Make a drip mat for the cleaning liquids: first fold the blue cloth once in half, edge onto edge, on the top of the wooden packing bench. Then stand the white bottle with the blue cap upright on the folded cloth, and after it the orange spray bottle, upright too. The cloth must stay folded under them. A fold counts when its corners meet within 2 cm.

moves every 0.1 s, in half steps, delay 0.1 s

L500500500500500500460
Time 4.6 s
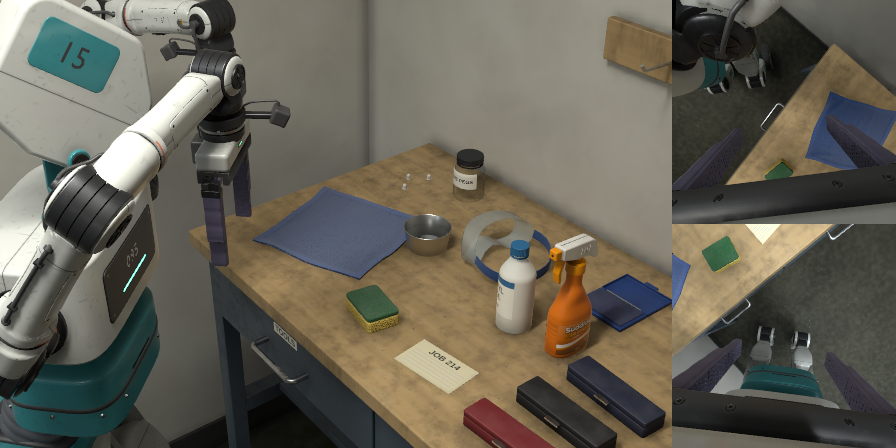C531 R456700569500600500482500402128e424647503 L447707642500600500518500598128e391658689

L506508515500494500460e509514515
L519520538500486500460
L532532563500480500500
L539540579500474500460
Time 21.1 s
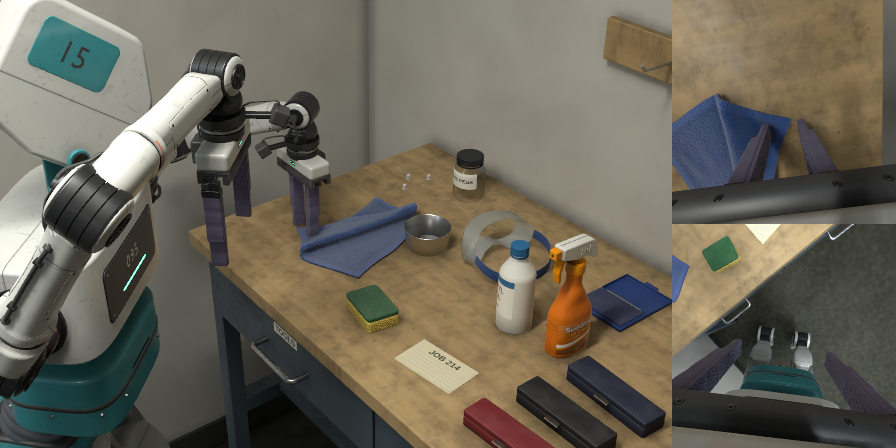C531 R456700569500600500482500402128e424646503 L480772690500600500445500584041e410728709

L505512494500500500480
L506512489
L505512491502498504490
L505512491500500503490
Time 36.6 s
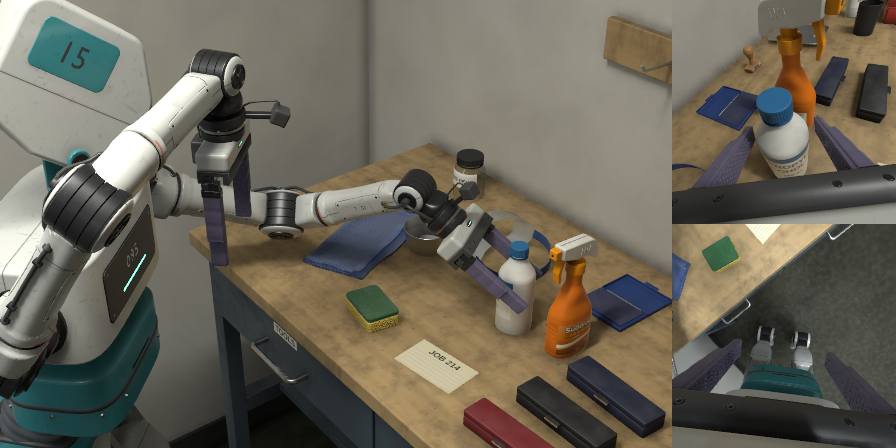C531 R456700569500600500482500402128e423646503 L580755603574559467459500409092e469745658

hold
hold
L500500500500500500463
hold
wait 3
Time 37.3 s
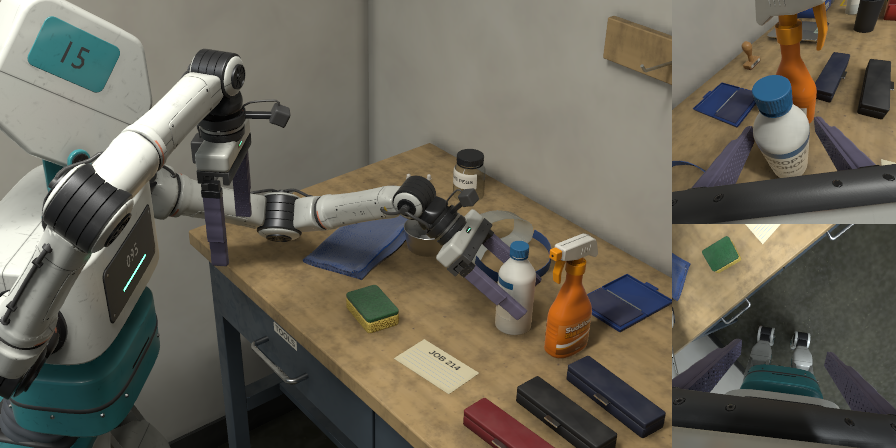C531 R456700569500600500482500402128e423646503 L580756603574559467459500409084e469745659

hold
hold
hold
L500496500500500500494
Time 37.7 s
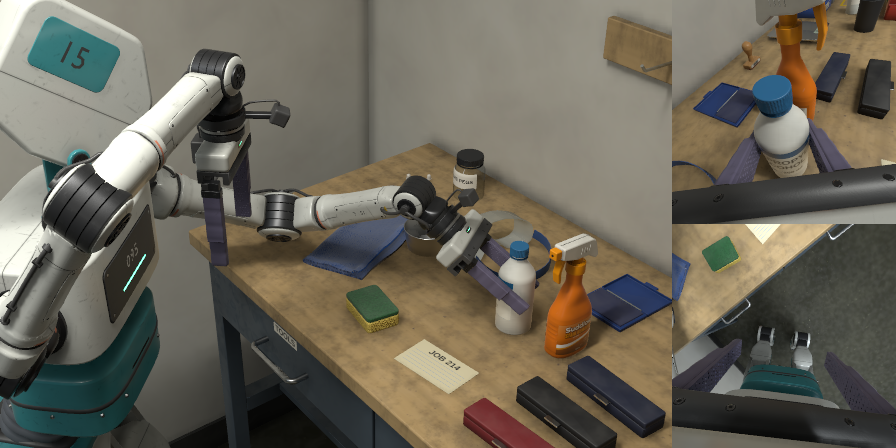C531 R456700569500600500482500402128e423646503 L580756603574559467459500409060e469745659

L500480500
L500458500
L500440500
L500438500
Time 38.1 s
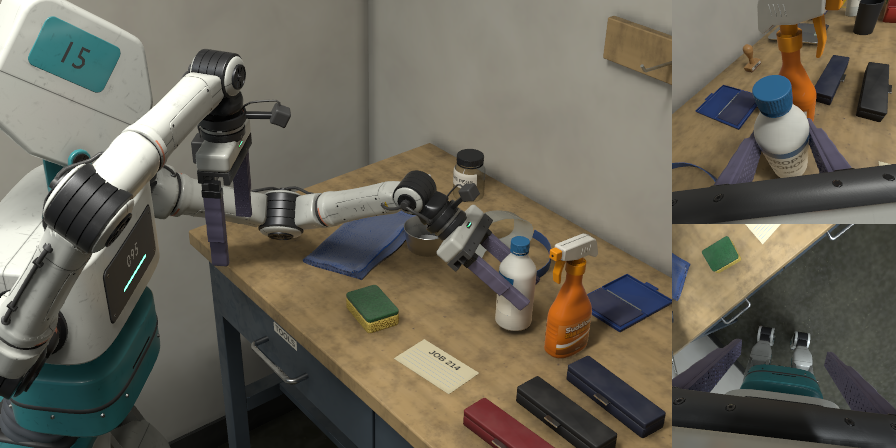C531 R456700569500600500482500402128e423646503 L580751603574559467459500409060e470742658

L500448500
L500464500
L500482500
hold
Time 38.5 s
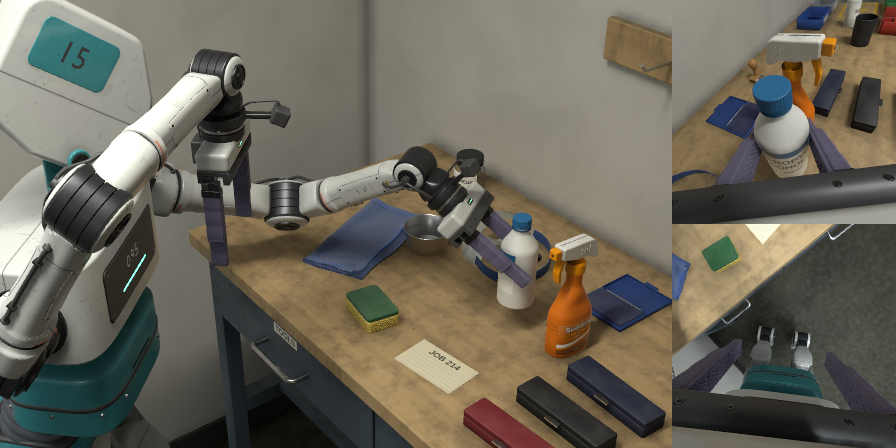C531 R456700569500600500482500402128e423646503 L580741603574559467459500409060e472737658

L500498500
hold
L495498503
L475496519500504500500
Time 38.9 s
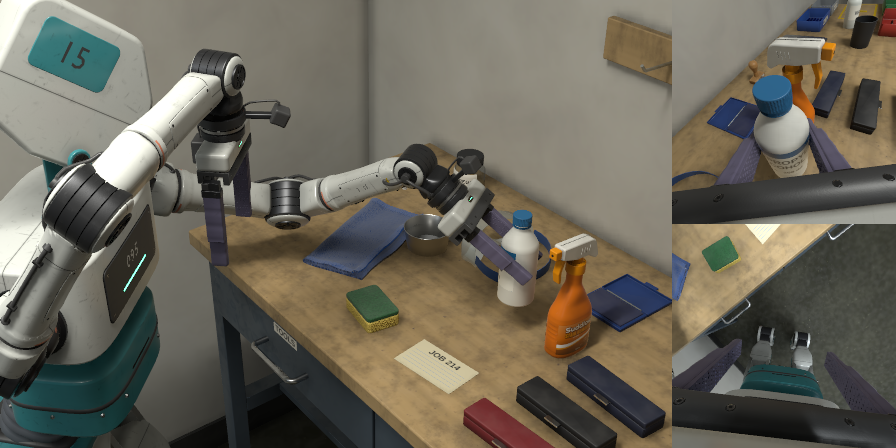C531 R456700569500600500482500402128e423646503 L580741603574559467459500409060e472738658

L450494537500510500500
L429490554500514500500
L419488564499516502500e449516577
L415488566499516502500
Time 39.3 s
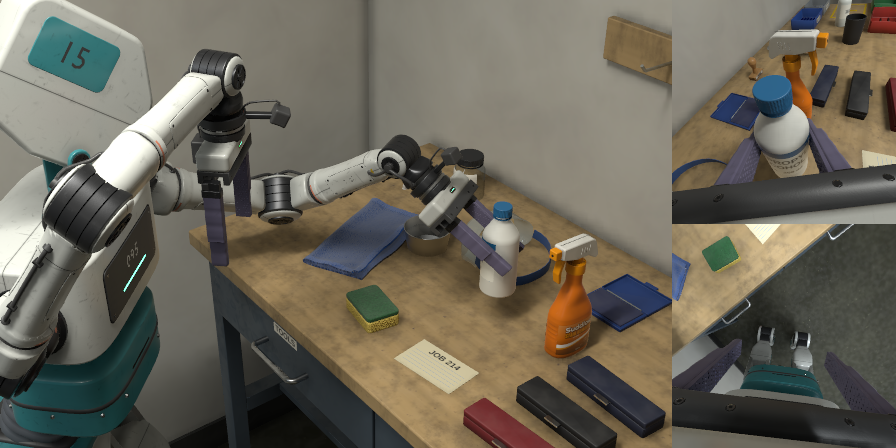C531 R456700569500600500482500402128e424646503 L568739612571558461452500412060e464741672

L414490567500516500500
L417492572502518501500
L422490576500518503500
L427492580499518502500
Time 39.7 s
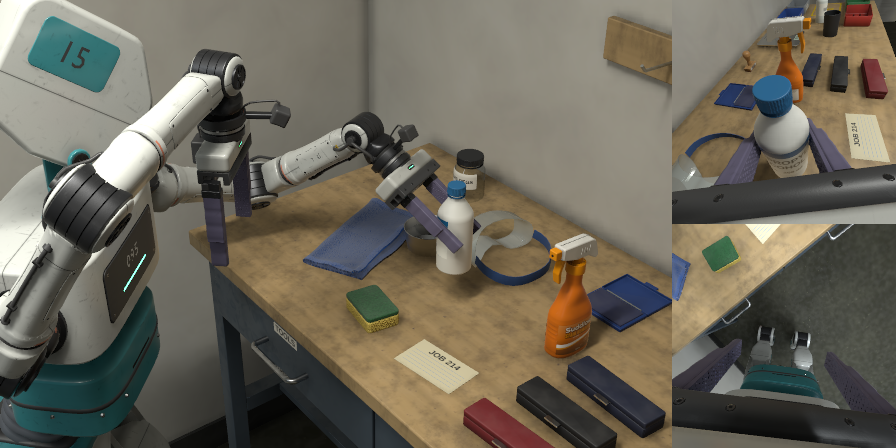C531 R456700569500600500482500402128e424646503 L550737628566559453442500419060e449740690

L432494584500518500500e423486559
L438494589500516500500e429484548
L445494592500516500500e440484537
L452494597500518500500e456490524
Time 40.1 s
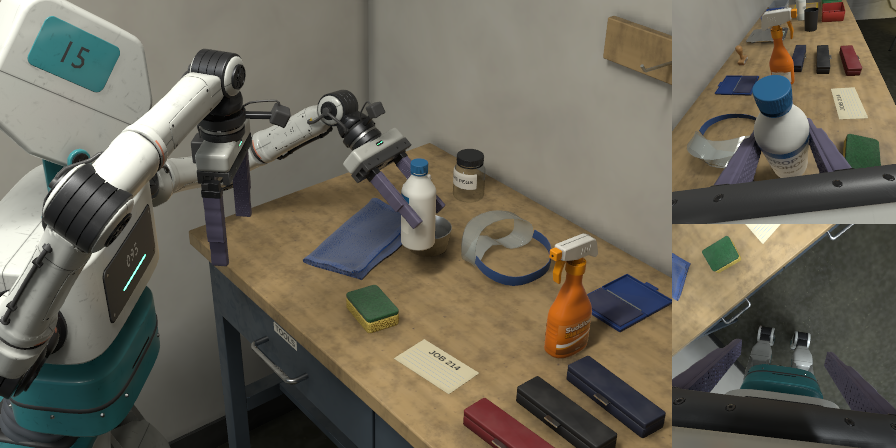C531 R456700569500600500482500402128e424646503 L535736646560558445432500427060e433737701

L458496599502518501500e472494513
L464500601502518501500
L465502602500516500500
L468508599500518500500
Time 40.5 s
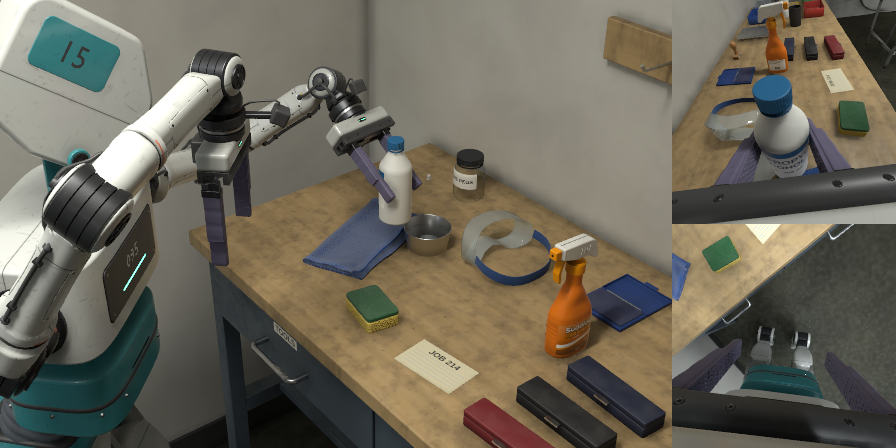C531 R456700569500600500482500402128e424646503 L527735667551559437423500437060e428736703

L471520589502518501500
L480540564
L487556539500502500500
L494562518
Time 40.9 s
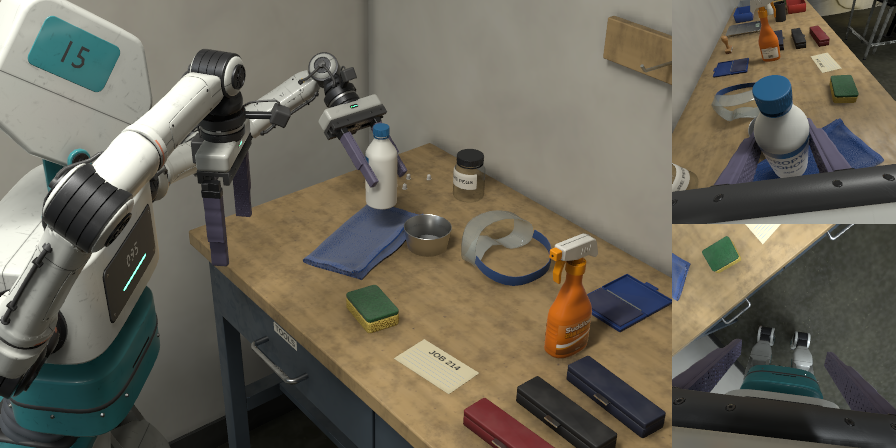C531 R456700569500600500482500402128e423646503 L521742683545559433417500444060e427735703

L498556506
L500544500
L500530500
L500516500
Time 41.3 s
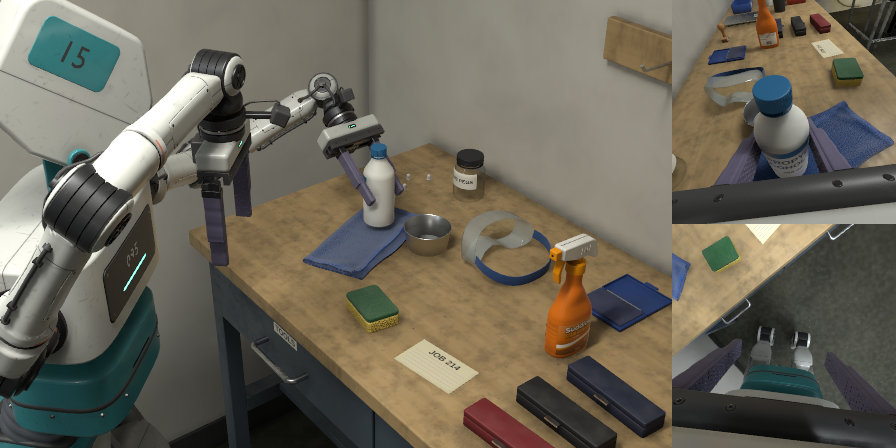C531 R456700569500600500482500402128e424646503 L521753685545559433417500444060e426740702

L500508500500500500536
L500504500
hold
hold
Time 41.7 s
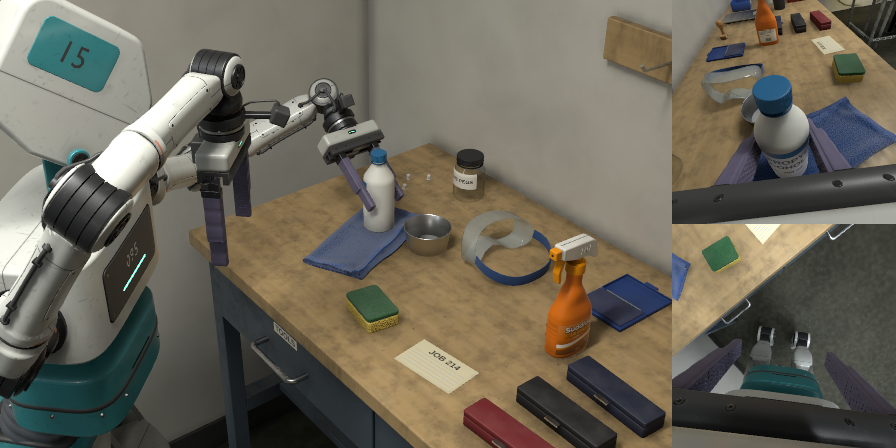C531 R456700569500600500482500402128e423646503 L521754685545559433417500444060e426740702

hold
hold
hold
hold
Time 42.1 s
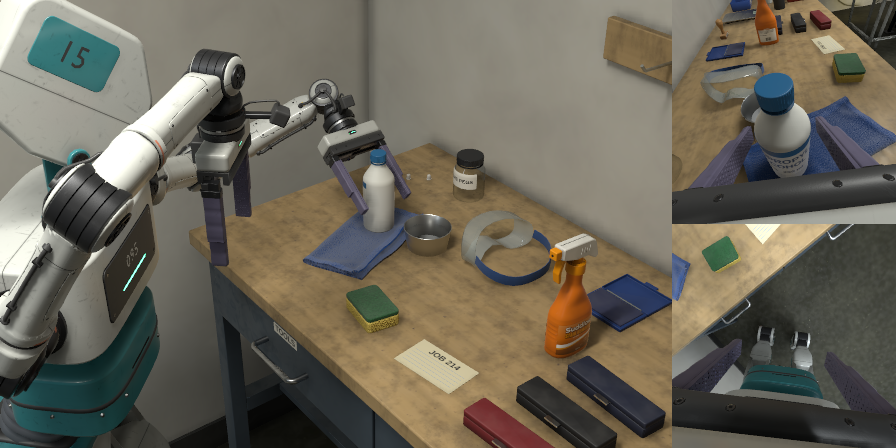C531 R456700569500600500482500402128e424646503 L521755685545559433417500444096e426740702

hold
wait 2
L488484519
L473466540
L461450556
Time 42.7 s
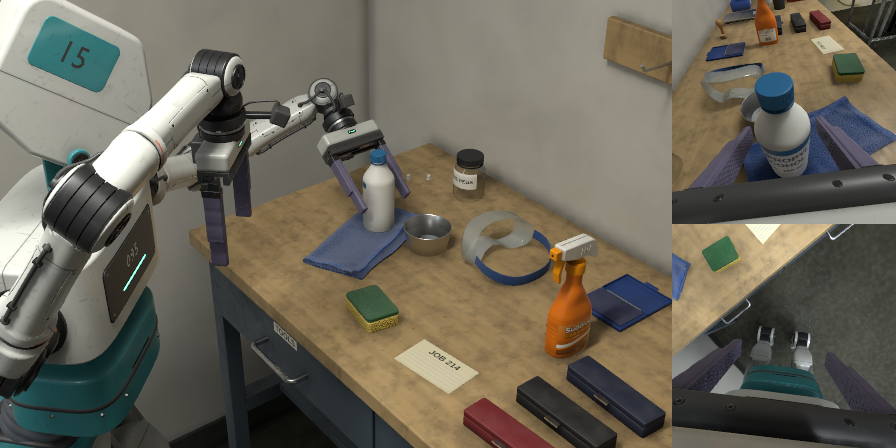C531 R456700569500600500482500402128e424646503 L519752688545559433417500444096e425738703

L460440557500500500532
L478430531500494500500
L501426496498490499500e502486504
L527440455500486497500
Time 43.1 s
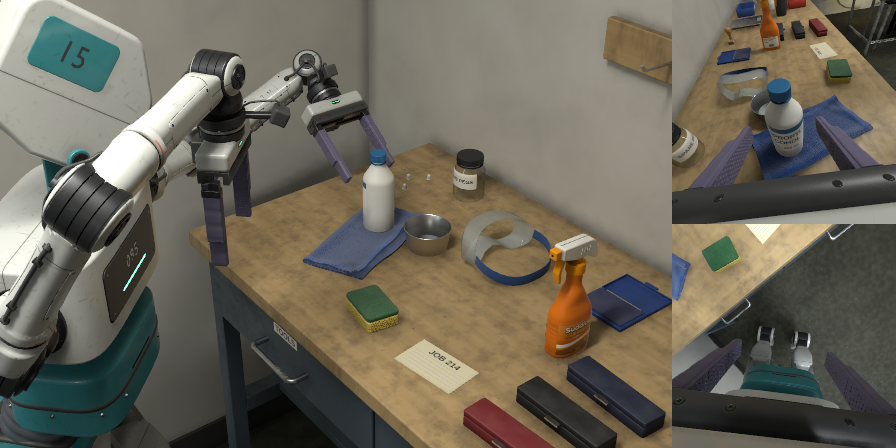C531 R456700569500600500482500402128e424646503 L513738696548558434419500442096e424732706

L546458429498484496500
L554468418498484496500
L556468417498486493500
L554466415498486493500
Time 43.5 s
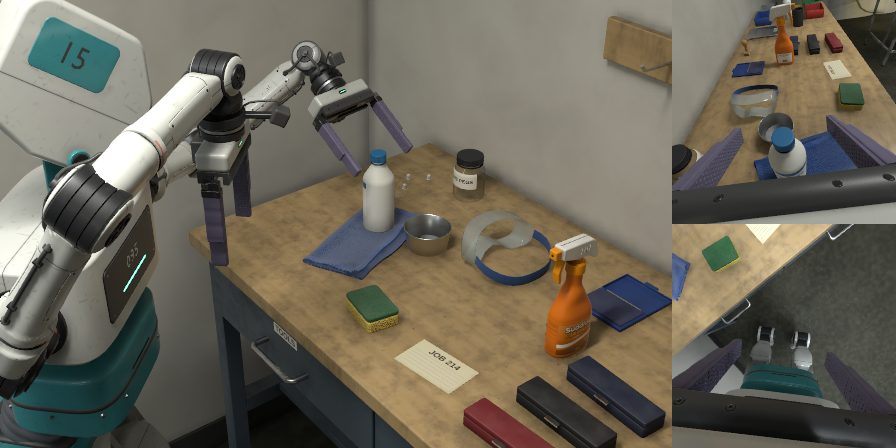C531 R456700569500600500482500402128e423646503 L523729681556557440426502433128e425733705

L554466415497484495500
L557466415497484495500
L557468415498486493500e526462500
L553470420498486493500e540486488
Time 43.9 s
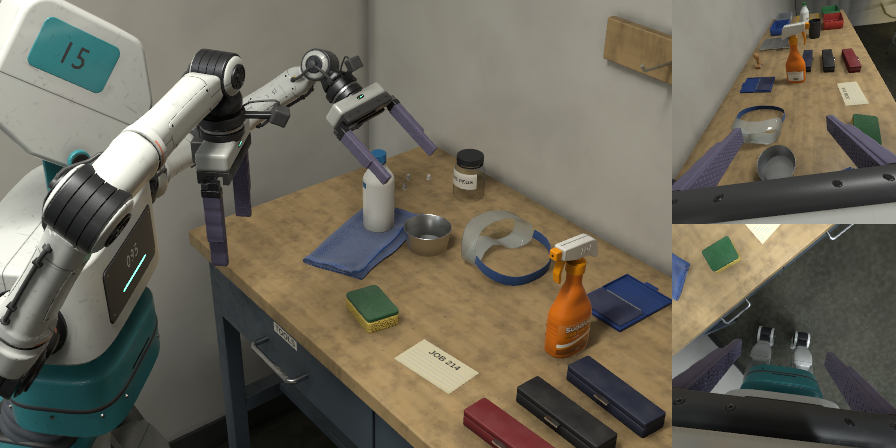C531 R456700569500600500482500402128e423646503 L535722663565554446434504425128e429725706

L551470423497486495500e559510473
L553470420497486495500e575520460
L555470414498486493500
L555472414498484493500
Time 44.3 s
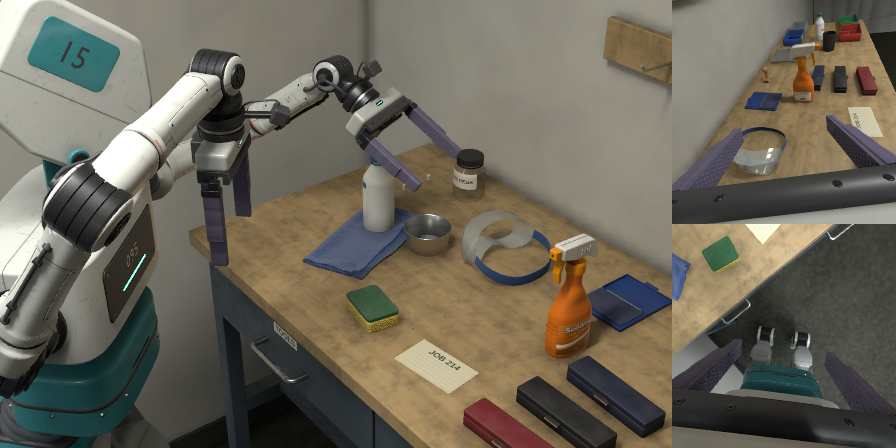C531 R456700569500600500482500402128e423646503 L546716646572551453443505418128e444728698

L554474415498484493500
L553478417498480493500
L553482420498476493500
L552486424497472490500
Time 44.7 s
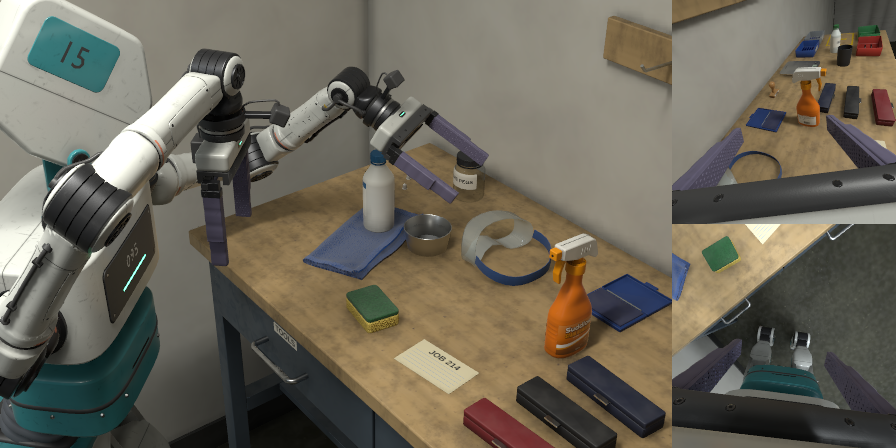C531 R456700569500600500482500402128e423646503 L558710627580547463455506411128e460729684

L550490430496468489500
L548492433496466489500
L545494436496466489500
L544498438496466489500
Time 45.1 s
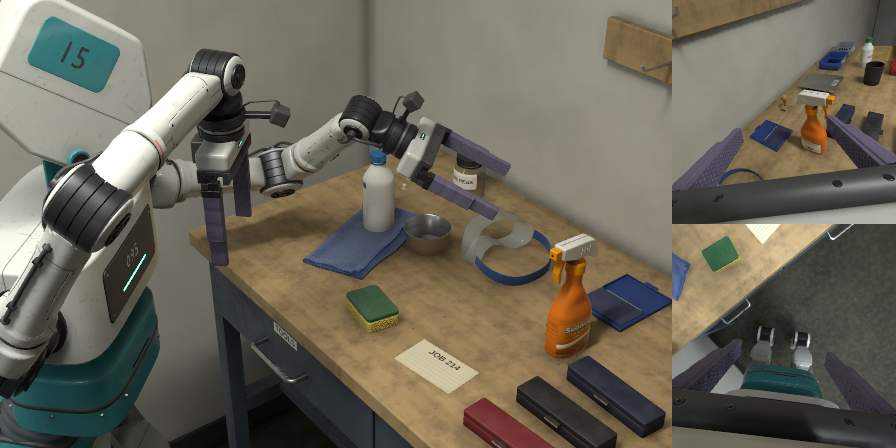C531 R456700569500600500482500402128e423646503 L569708612590540482478506403128e472729666

L543500439496466489500e537482414
L538502438497468490500e531440438
L535502446499470489500e526414451
L534502453497470490500e521412438
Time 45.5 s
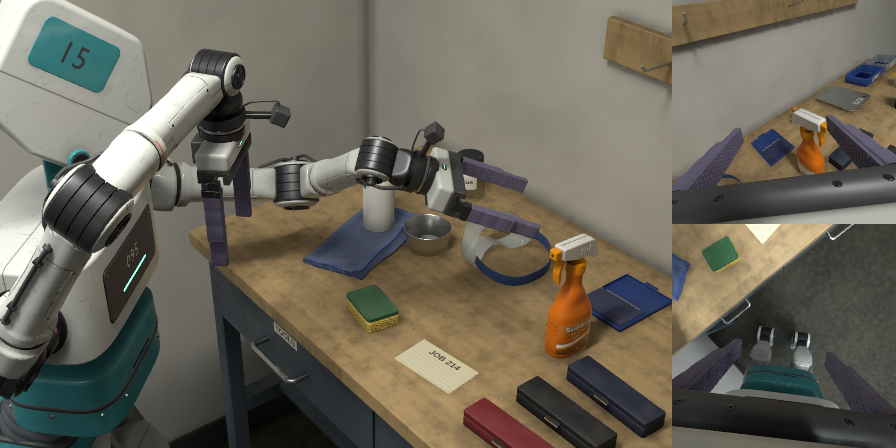C531 R456700569500600500482500402128e423646503 L578708598594533504503504400128e479718650

L537504453496470492500e515426410
L532500456496472492500e506442405
L522500466498480493500e500466419
L515502481498488496500e498484445
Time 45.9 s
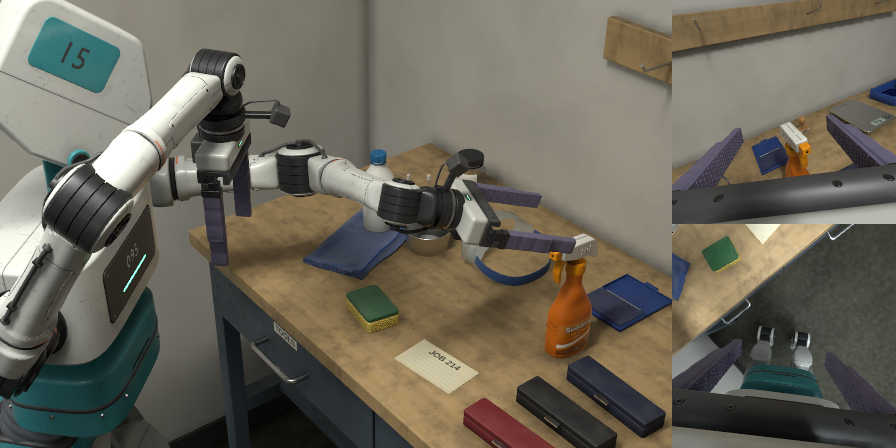C531 R456700569500600500482500402128e423646503 L585708588593526524525501403128e481705631

hold
hold
hold
hold
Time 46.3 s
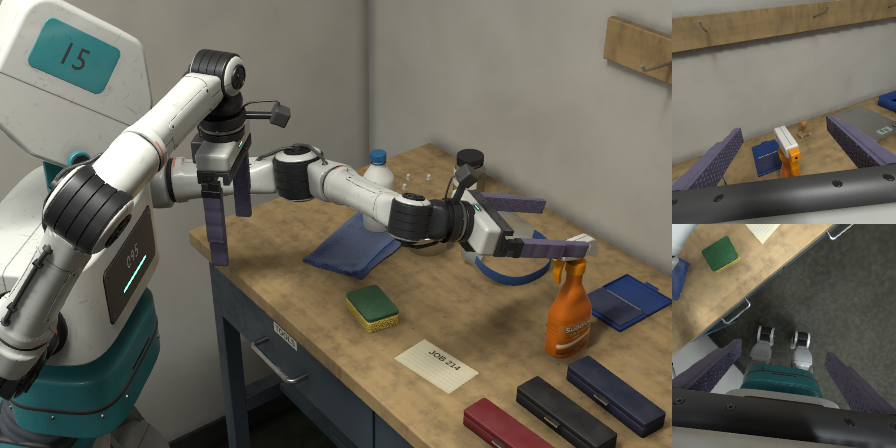C531 R456700569500600500482500402128e423647503 L586709586593526527528500404128e481705628

hold
L500500500
L500500500
L500502500
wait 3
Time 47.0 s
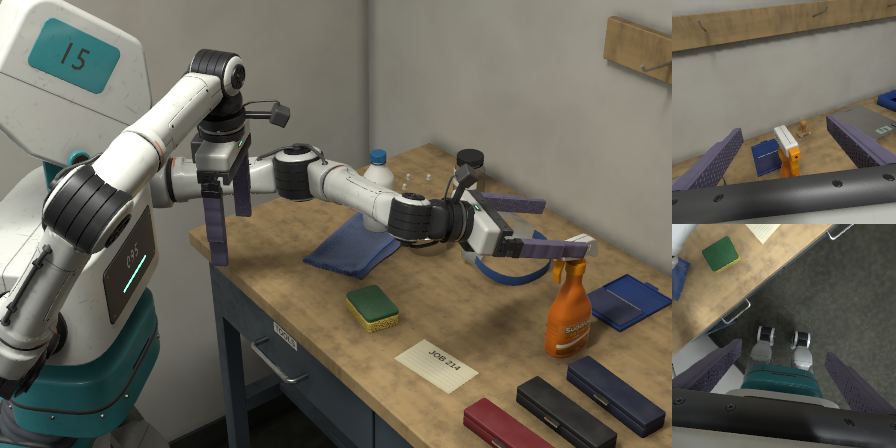C531 R456700569500600500482500402128e423647503 L586709586593526527528500404128e481705628

L503528502e501500506
L508560503500500500460e500500510
L514584508500500500460e502504504
L520590510500500500460e500508500
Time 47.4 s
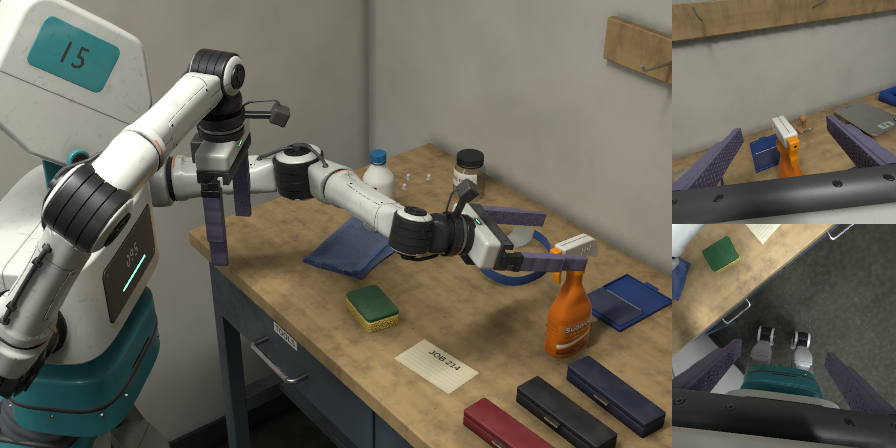C531 R456700569500600500482500402128e423646503 L588720587593526527528500404128e481705629

L531570512e500504484
L541544512499500502460e498498470
L541522512499500502460e496496469
L533510510500500500472e497498472
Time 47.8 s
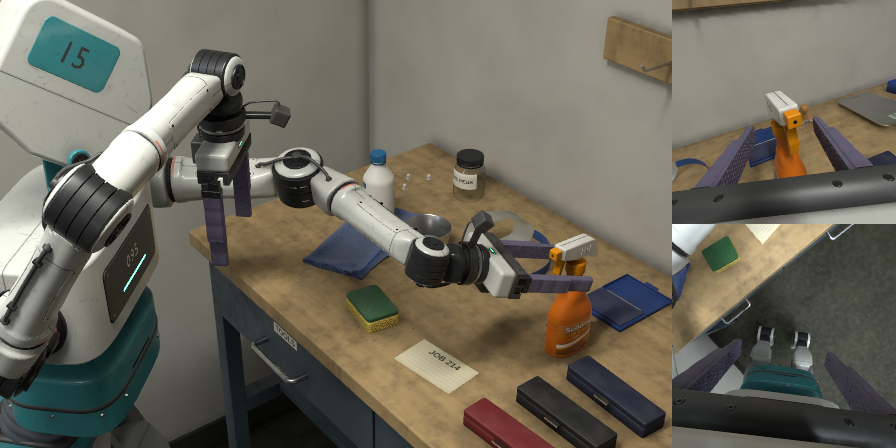C531 R456700569500600500482500402128e423646503 L596732590593526527528500404088e480706624

L518502506e498498483
hold
hold
L500500500500500500465
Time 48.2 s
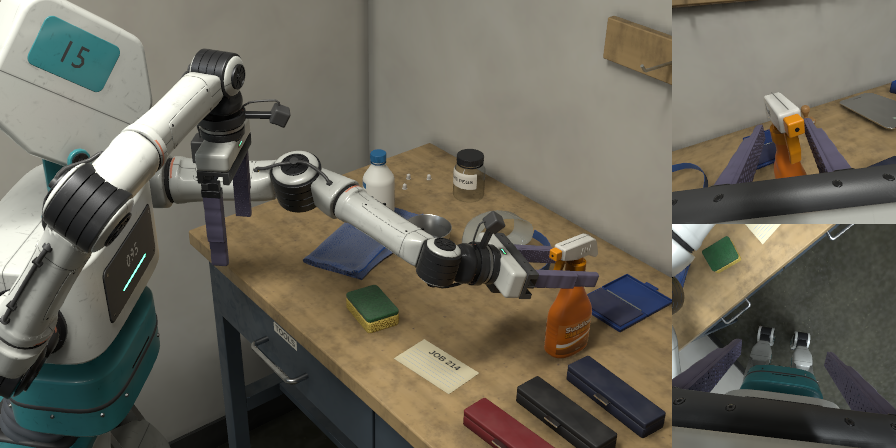C531 R456700569500600500482500402128e424646503 L598732591593526527528500404060e480705622

hold
hold
hold
L500498500
L500482500
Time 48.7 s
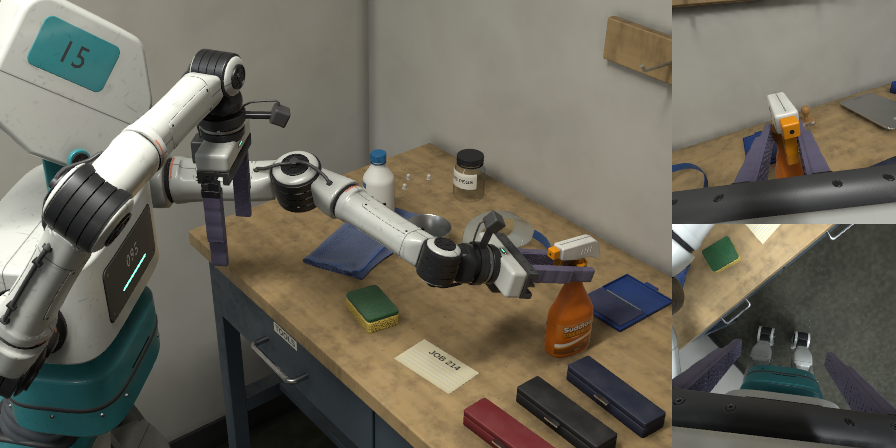C531 R456700569500600500482500402128e424646503 L598732591593526527528500404032e480705622

L498462499e497470498
L500438500e493460499
L498430499
L500442500
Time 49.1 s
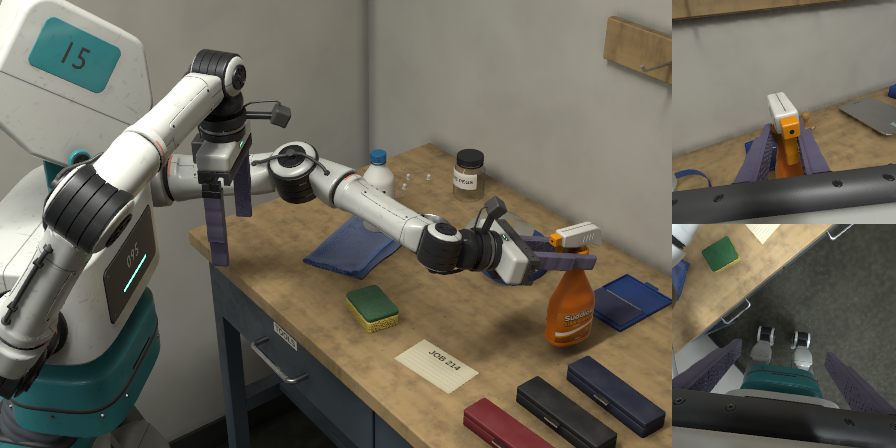C531 R456700569500600500482500402128e423646503 L598722591593526527528500404032e479699621

L500460500
L500476500
hold
hold
